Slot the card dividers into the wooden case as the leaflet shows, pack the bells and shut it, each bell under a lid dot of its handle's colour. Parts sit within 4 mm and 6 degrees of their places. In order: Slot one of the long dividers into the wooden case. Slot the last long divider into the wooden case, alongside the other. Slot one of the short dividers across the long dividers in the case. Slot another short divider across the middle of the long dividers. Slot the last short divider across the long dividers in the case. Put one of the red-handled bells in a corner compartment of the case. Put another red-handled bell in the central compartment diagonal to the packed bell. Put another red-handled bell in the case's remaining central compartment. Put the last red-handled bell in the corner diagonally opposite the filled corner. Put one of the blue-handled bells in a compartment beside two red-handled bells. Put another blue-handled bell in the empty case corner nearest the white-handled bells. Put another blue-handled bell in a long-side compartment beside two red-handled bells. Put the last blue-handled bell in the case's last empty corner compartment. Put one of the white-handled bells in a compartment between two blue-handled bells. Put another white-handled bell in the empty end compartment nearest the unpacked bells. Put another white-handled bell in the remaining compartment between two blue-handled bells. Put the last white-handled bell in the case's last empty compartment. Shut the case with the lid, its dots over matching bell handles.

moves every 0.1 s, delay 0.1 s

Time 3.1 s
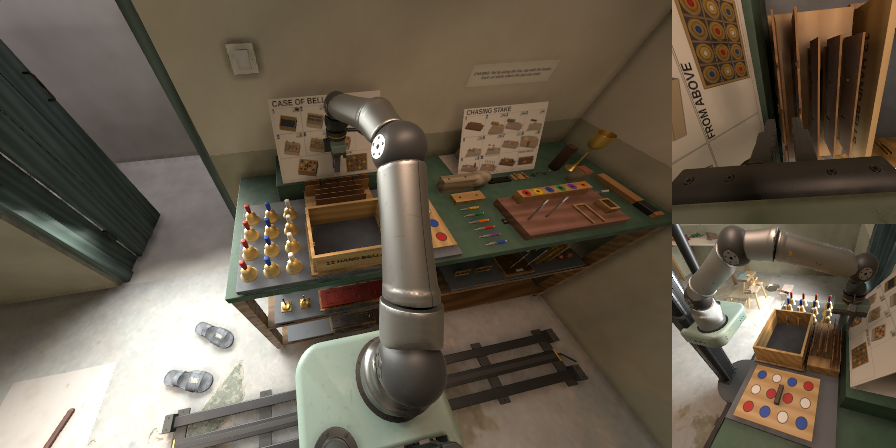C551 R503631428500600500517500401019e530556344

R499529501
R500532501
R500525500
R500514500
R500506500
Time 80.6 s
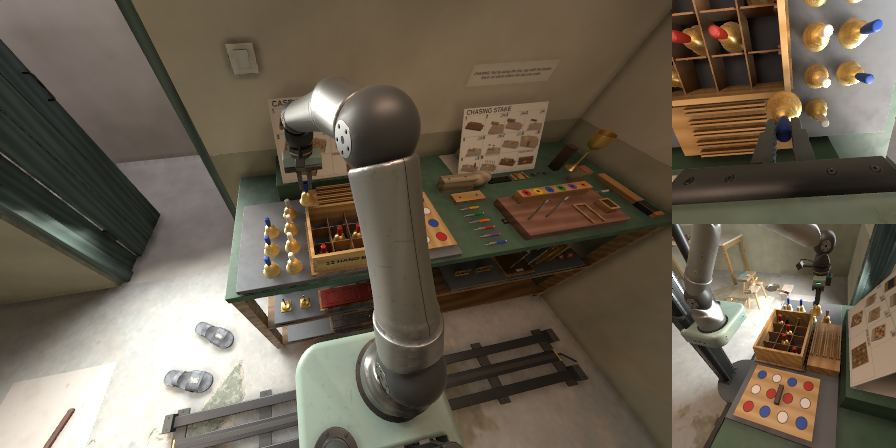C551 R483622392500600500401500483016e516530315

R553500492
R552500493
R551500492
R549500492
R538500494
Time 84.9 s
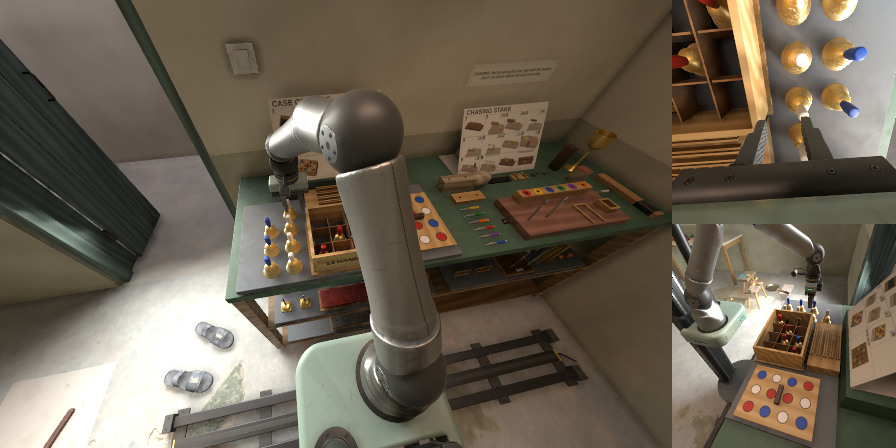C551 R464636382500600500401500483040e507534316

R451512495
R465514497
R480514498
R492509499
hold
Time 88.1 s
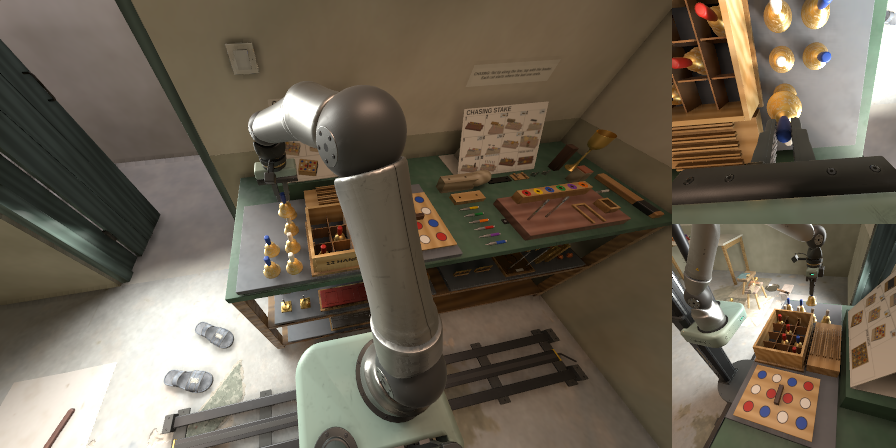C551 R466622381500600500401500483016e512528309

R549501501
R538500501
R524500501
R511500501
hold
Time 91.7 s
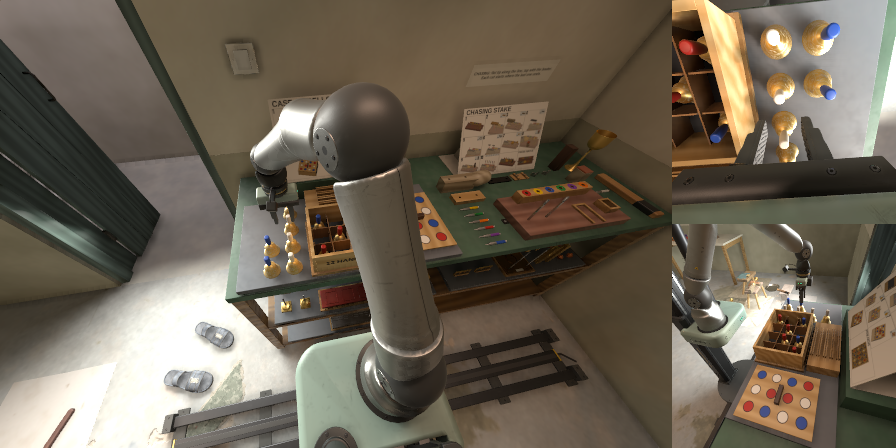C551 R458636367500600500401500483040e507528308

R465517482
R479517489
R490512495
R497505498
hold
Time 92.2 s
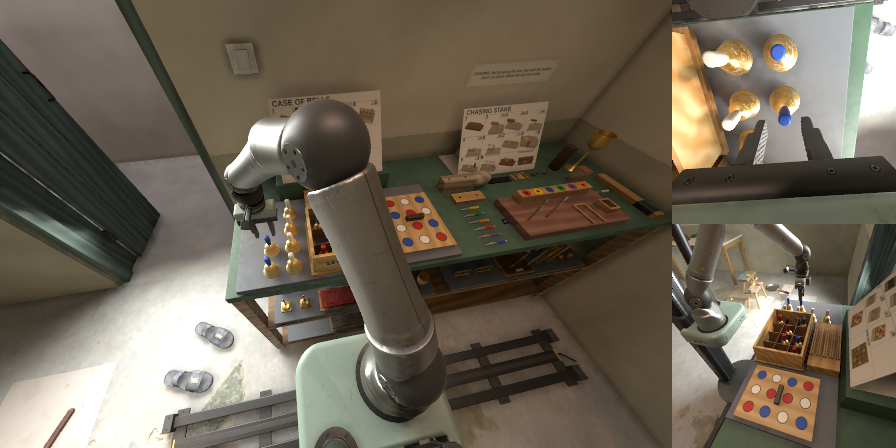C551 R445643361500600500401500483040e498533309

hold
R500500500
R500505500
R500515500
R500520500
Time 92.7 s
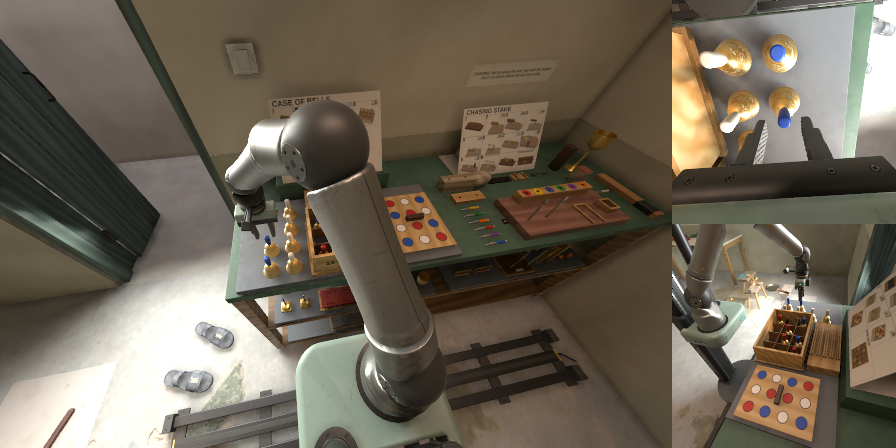C551 R445646361500600500401500483040e497534310

R500518500
R500512500
R500505500
hold
hold
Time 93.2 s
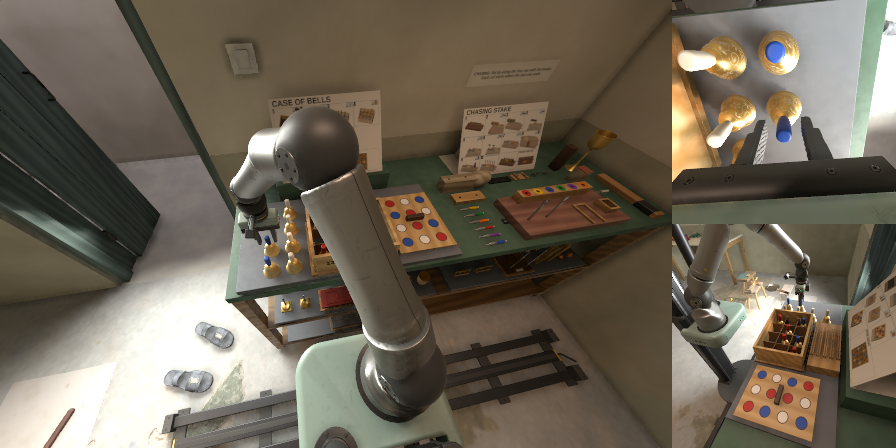C551 R445652361500600500401500483040e495536312

R500500500500500500460
hold
hold
hold
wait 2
R500492500
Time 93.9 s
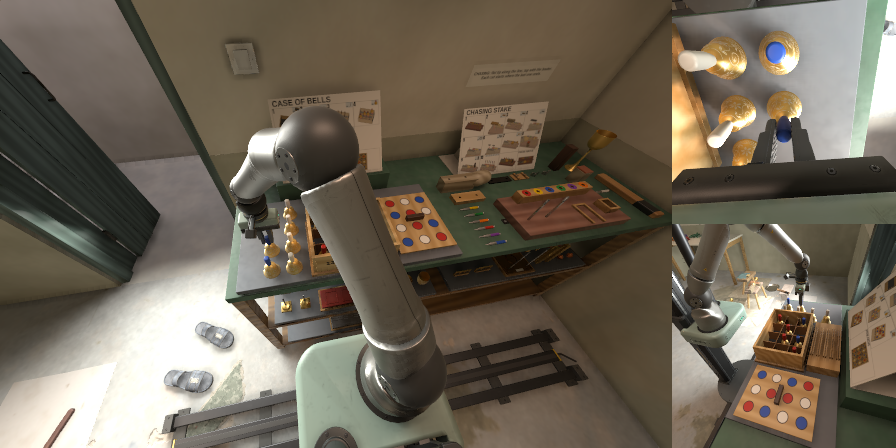C551 R445652360500600500401500483016e495536312

R500482500
R501468500
R504457500
R511453499
R520457497
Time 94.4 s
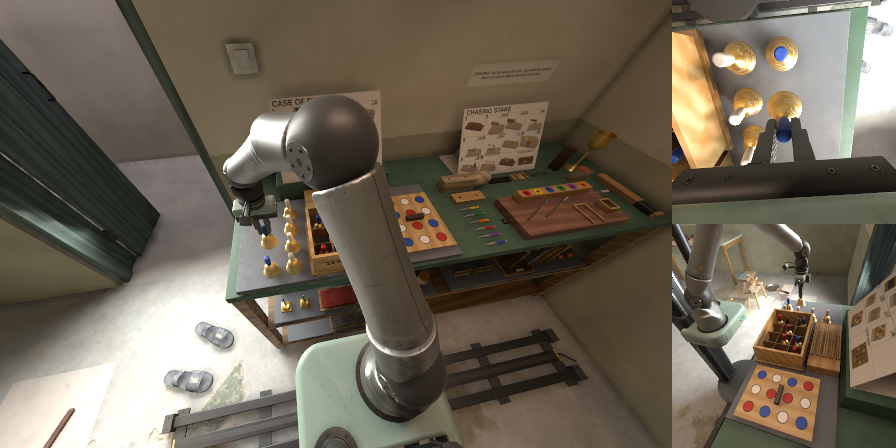C551 R447633360500600500401500483016e502529305

R532466496
R541476495
R546487494
R548495494
R549499494
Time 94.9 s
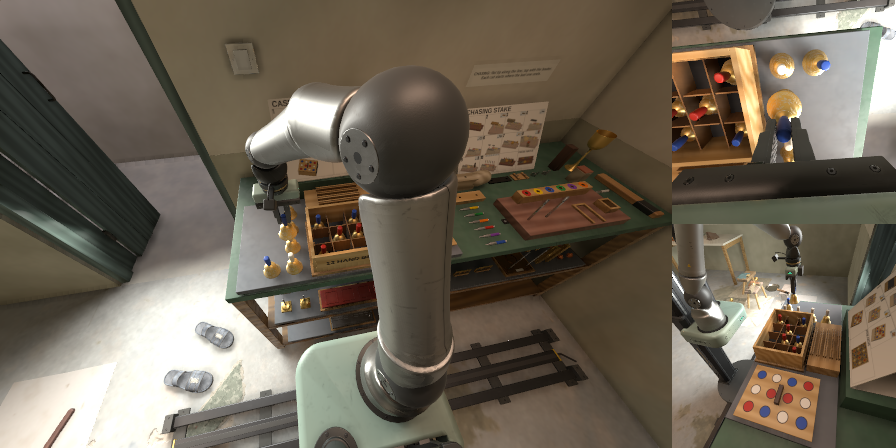C551 R469622357500600500401500483016e516520293

R550500494
R550501494
R549501494
R548500494
R545500494
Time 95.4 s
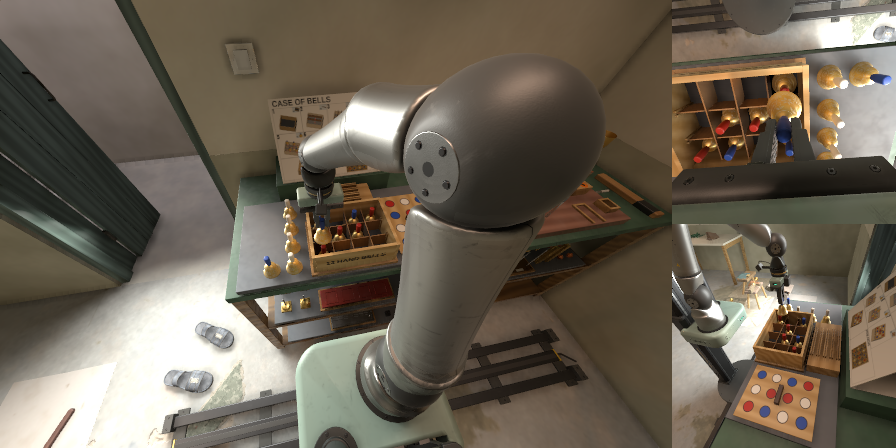C551 R494623354500600500401500483016e525517284

R534501496
R522500498
R511500499
hold
hold
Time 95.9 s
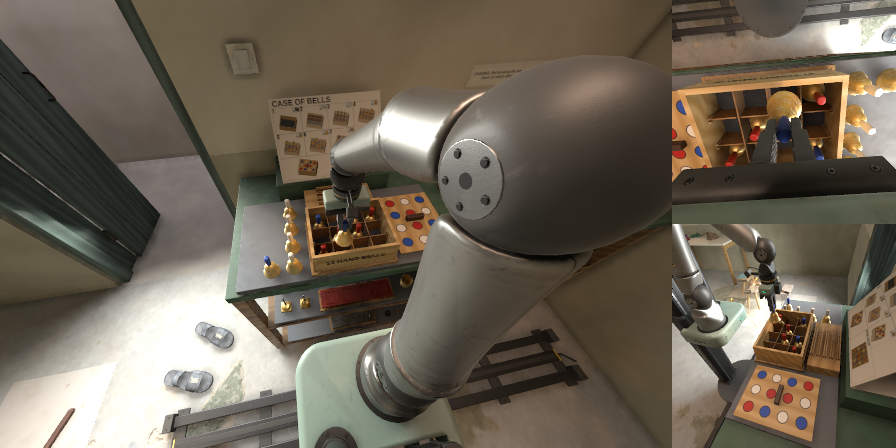C551 R508623352500600500401500483016e529516278

hold
R500509500
R500520500
R500532500
R500540500
R500543500
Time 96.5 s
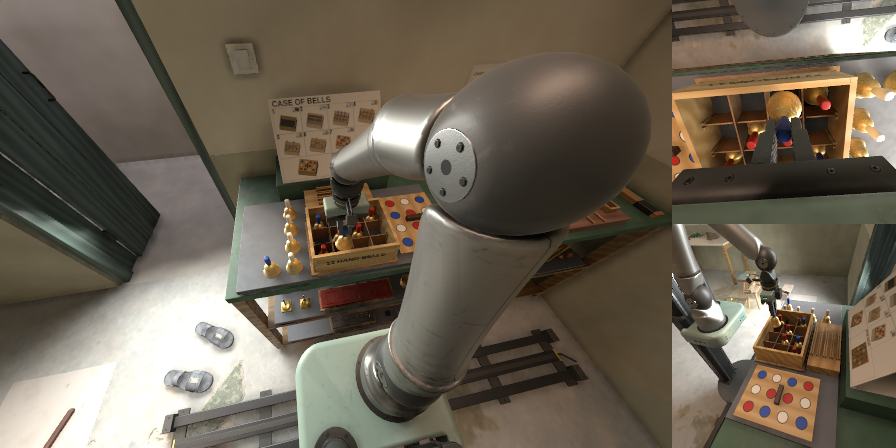C551 R508634352500600500401500483016e526518287

R500540500
R500527500
R500514500
R500505500
hold
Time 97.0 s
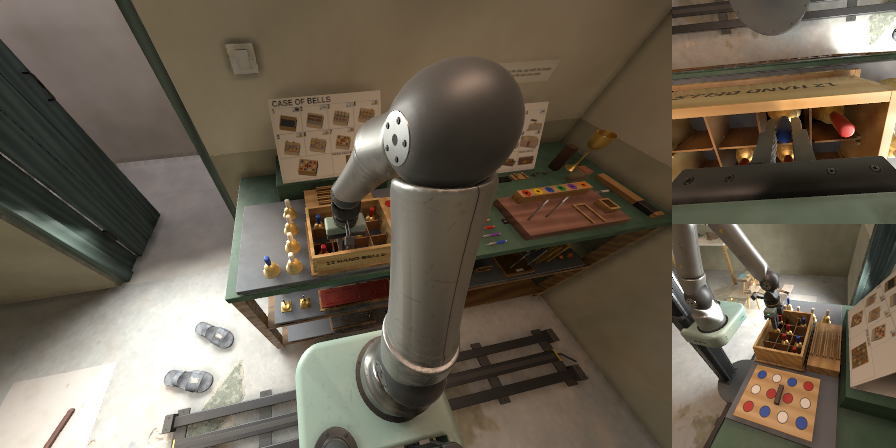C551 R508649352500600500401500483016e523521296

hold
R500500500500500500510
hold
hold
hold
R500495500
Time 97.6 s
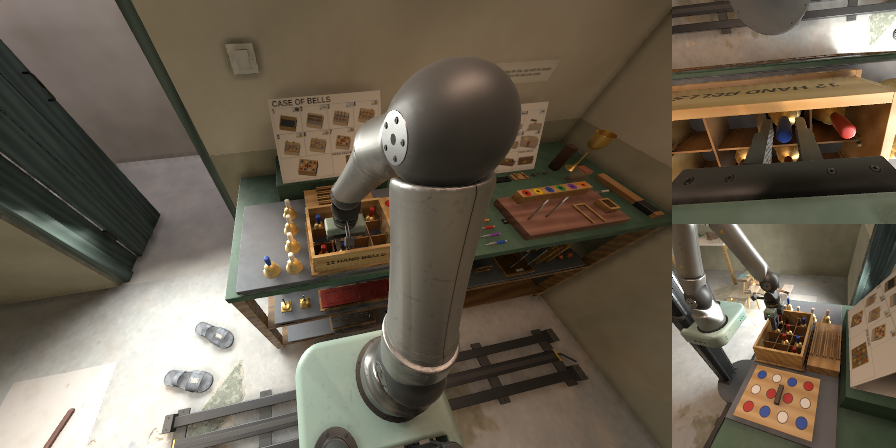C551 R508649352500600500401500483026e523521297

R500487500
R498476500
R494464499
R483466496
R467480493
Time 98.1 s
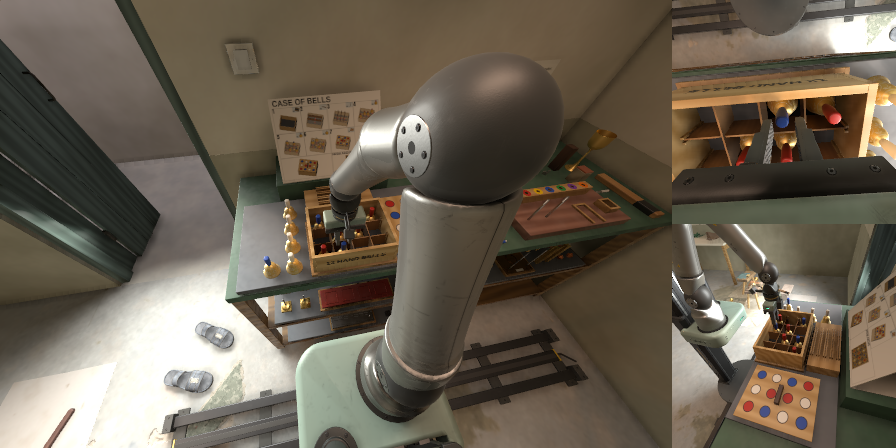C551 R507639352500600500401500483026e525518288

R456494492500500500514
R451501491
R449504490
R448505490
R449505489
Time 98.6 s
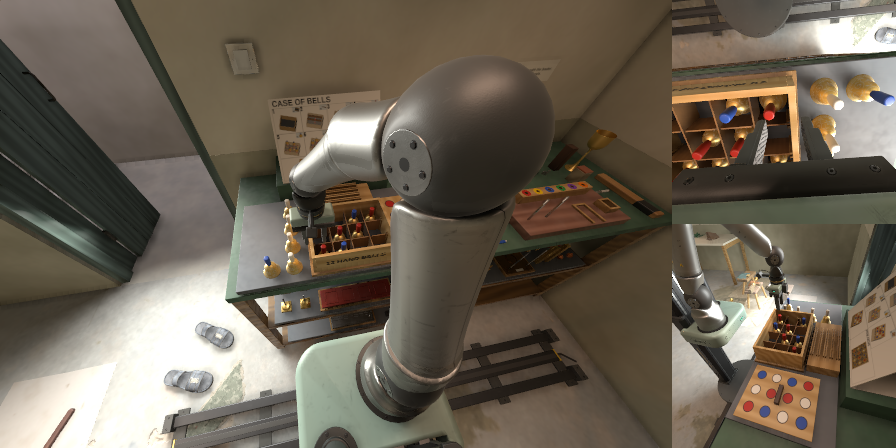C551 R480635347500600500401500483040e518519289

R449505489
R450508490
R451512491
R460514493
R476515495
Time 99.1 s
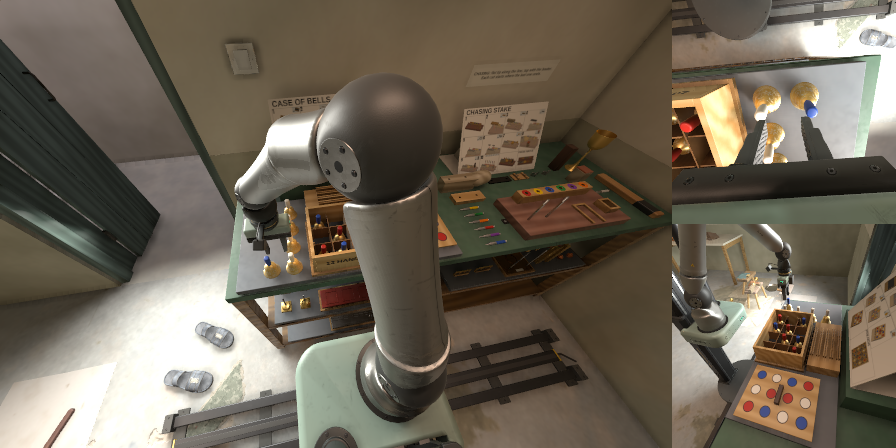C551 R453640342500600500401500483040e505525297

R489511497
R496505499
hold
hold
R501510500
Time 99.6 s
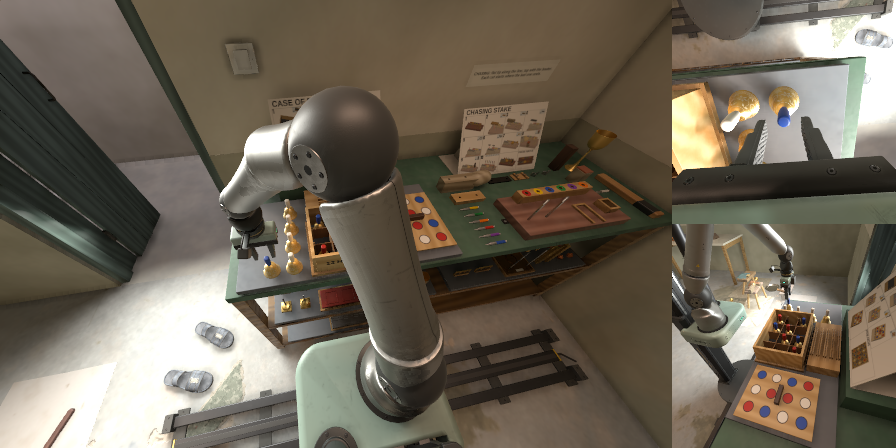C551 R448643341500600500401500483040e502526298

R500519500
R500520500
R501515500
R501509500
hold
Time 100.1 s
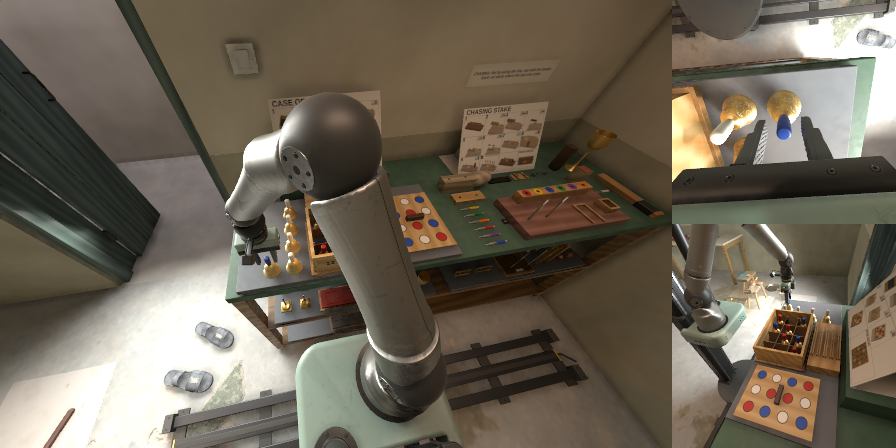C551 R448652341500600500401500483040e499529302

hold
R500499500500500500460
hold
hold
hold
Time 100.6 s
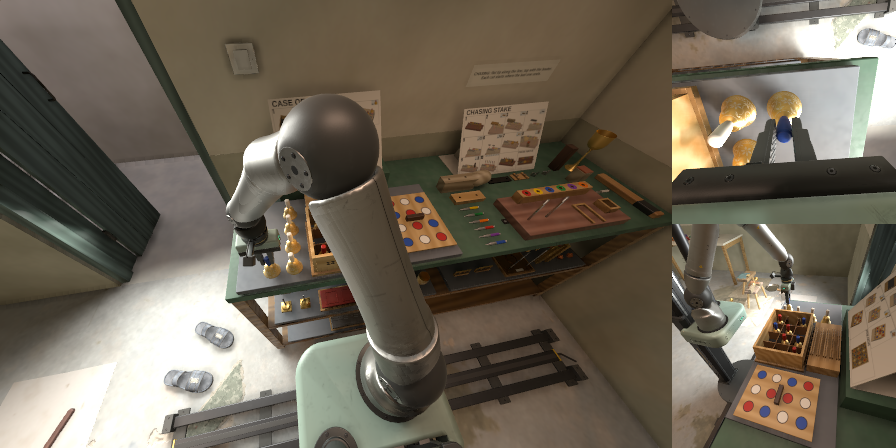C551 R448652341500600500401500483016e499529302

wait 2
R500491500
R500480500
R502465501
R505455501
R514452502
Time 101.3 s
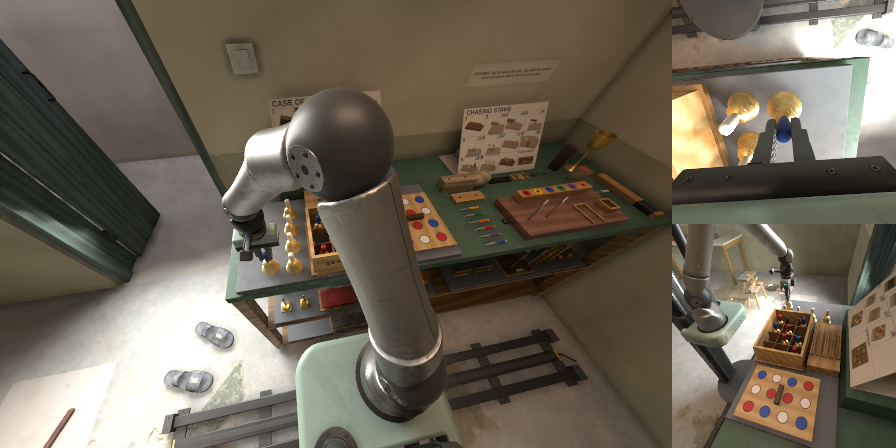C551 R449643341500600500401500483016e503526298

R524456505
R536468507
R545480509
R550490510
R552496510
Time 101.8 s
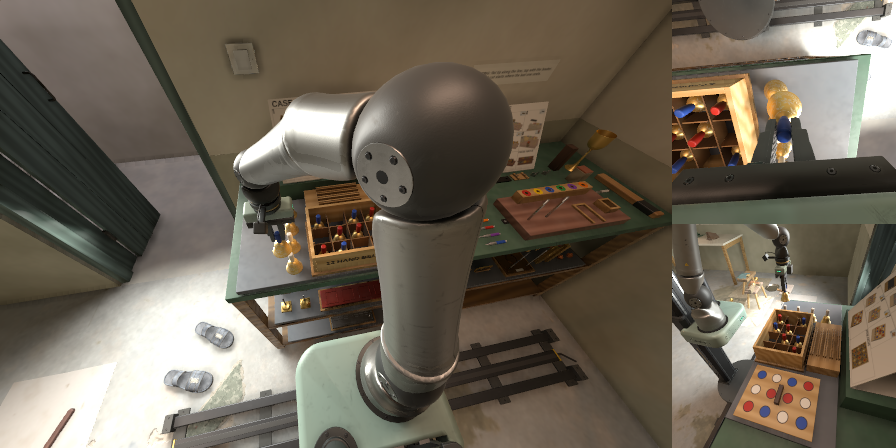C551 R467622344500600500401500483016e520518284

R552499510
R552500511
R551501510
R551501510
R552500510
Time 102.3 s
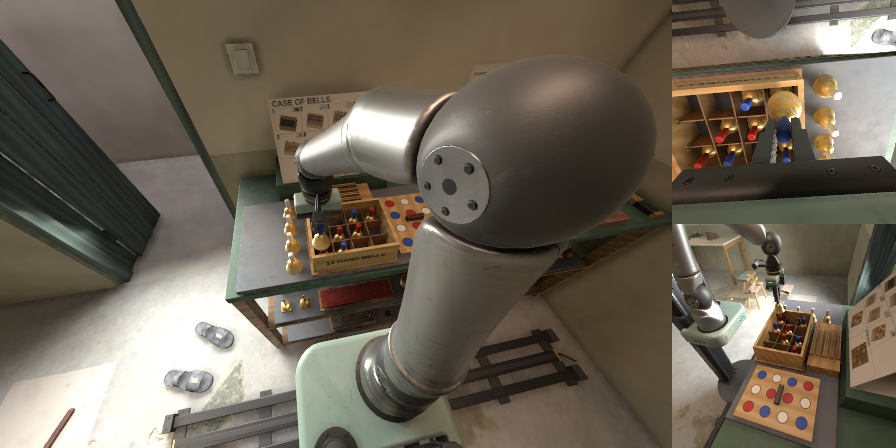C551 R493622349500600500401500483016e526516279

R552500510
R552500510
R552501510
R551501510
R548500510
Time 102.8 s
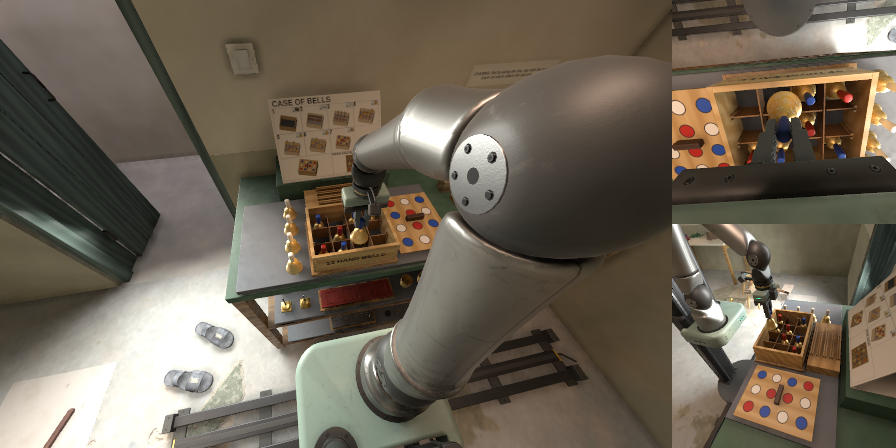C551 R525623355499600500401500483016e531516278

R537500507
R524500505
R512500503
hold
hold
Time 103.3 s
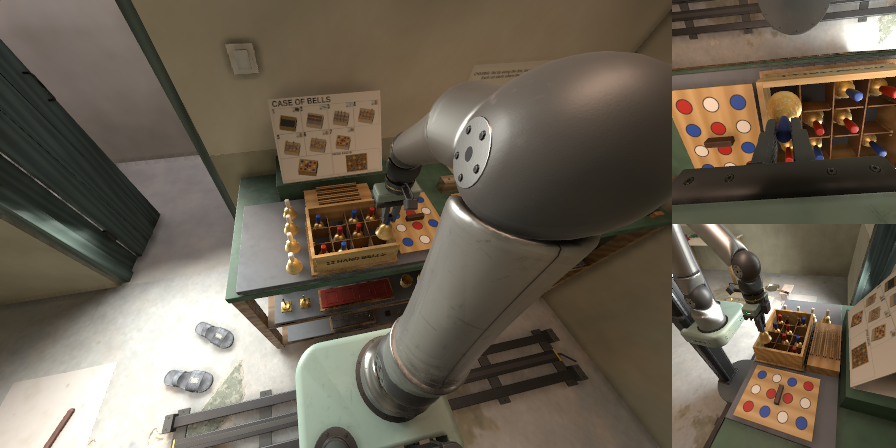C551 R540623357500600500401500483016e532516281

hold
hold
R500509499
R500520499
R500532500
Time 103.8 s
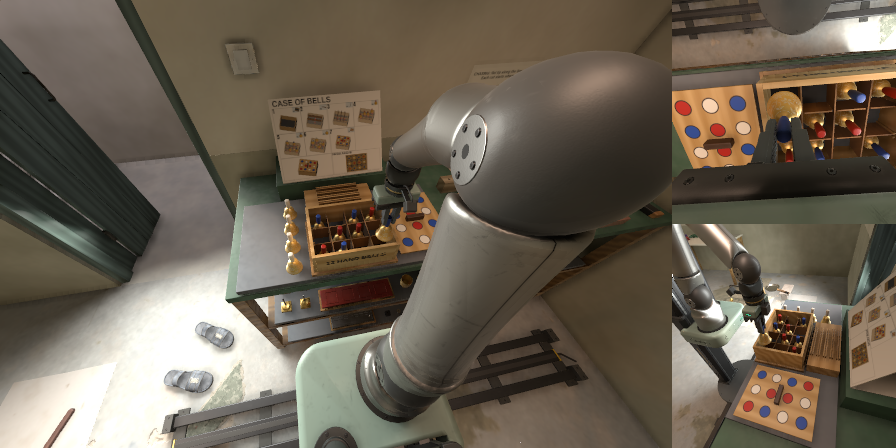C551 R540627357500600500401500483016e532517283

R500541500
R500544500
R500540500
R500527500
R500513500
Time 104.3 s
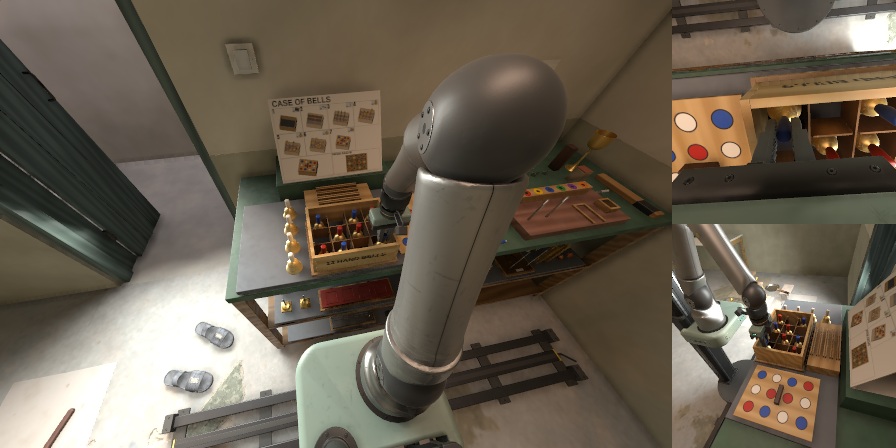C551 R540648357500600500401500483016e531521298

R500504500
hold
hold
R500500499500500500510
hold
hold
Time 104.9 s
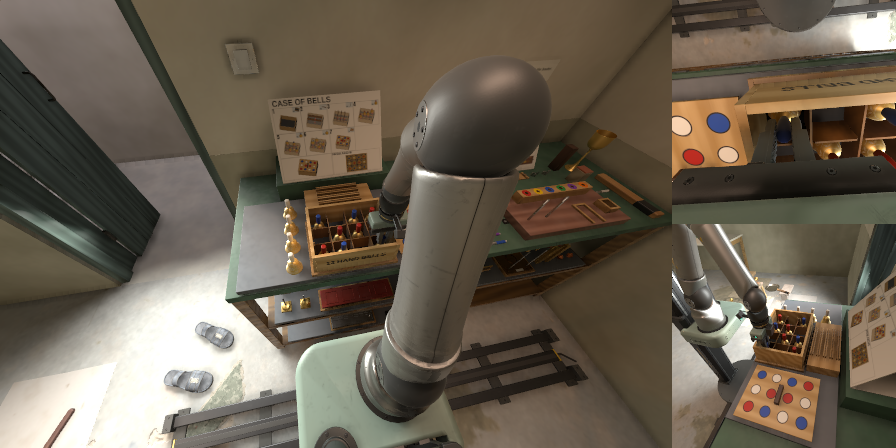C551 R540649357500600500401500483016e531521299

hold
hold
hold
R500495500
R500486500
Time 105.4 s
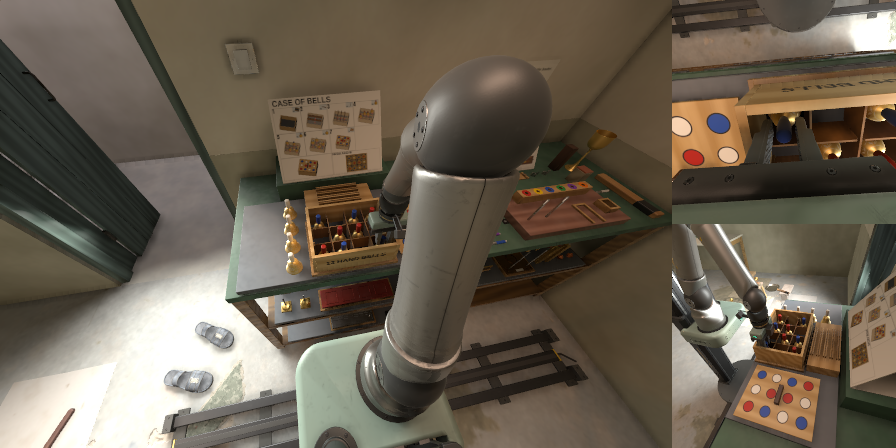C551 R540649357500600500401500483026e531521299

R497474500
R493463499
R481466497
R465482493
R452495491499500500514
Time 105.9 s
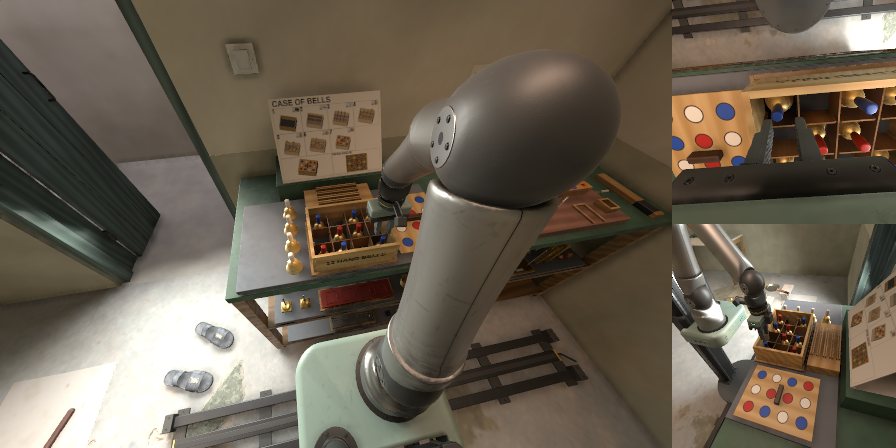C551 R534634356500600501401500483026e530517286

R448501490
R447503490
R447504490
R447504490
R447504490
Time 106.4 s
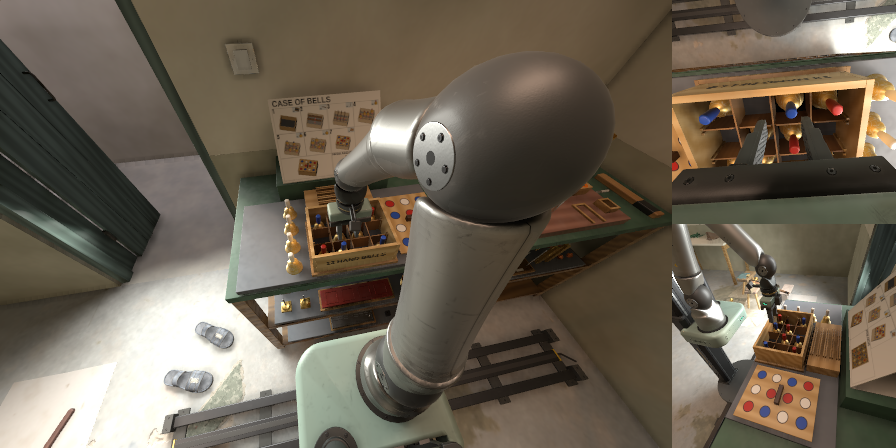C551 R505635351501600500401501483040e525518286

R446503490
R447503489
R448505490
R450509490
R460513493
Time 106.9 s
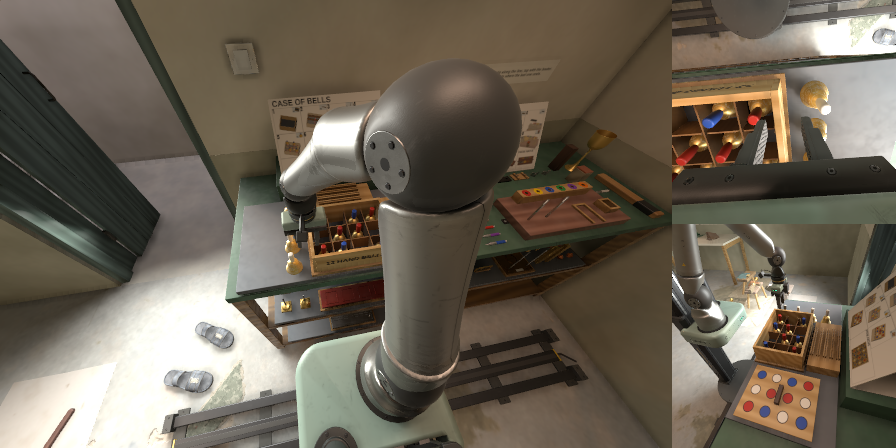C551 R478637346501600500401501483040e517520290

R478516496
R492514498
R498507499
hold
hold
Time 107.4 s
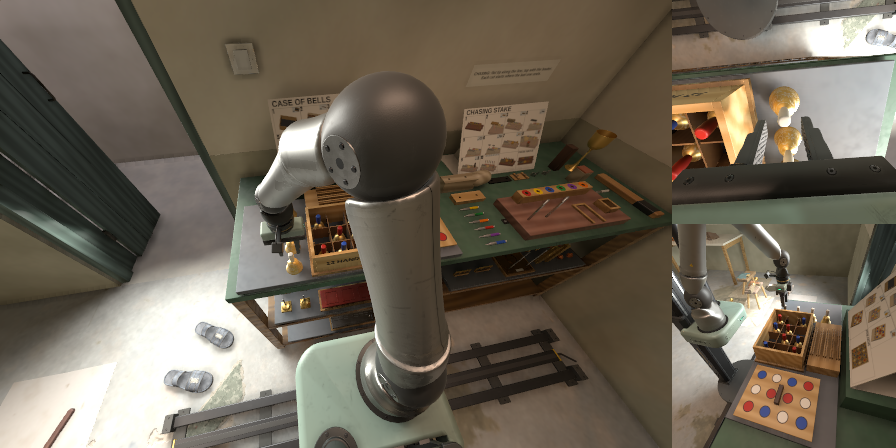C551 R466643344500600500401500483040e510523295

hold
hold
R500510500
R500519500
R500520501
